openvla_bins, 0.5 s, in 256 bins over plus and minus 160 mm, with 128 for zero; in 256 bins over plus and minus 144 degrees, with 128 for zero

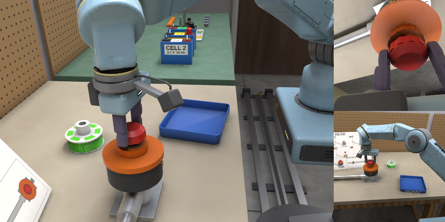R -69 42 517, 4 89 46, 32 -44 84, 47. Camera 426, -3 -89 -46

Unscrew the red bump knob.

146 125 132 126 80 104 131
